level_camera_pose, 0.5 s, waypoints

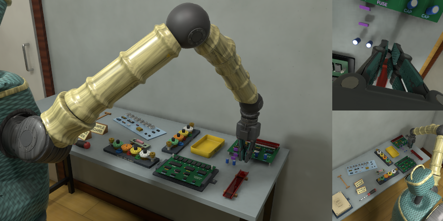R 318 646 1099, 0 100 1, 82 0 -57, 11. Base. Camera 715, 0 38 93, 100 0 0
R580662525500600501582500443011 B500500500

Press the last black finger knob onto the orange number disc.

R554654532500600500582500443006
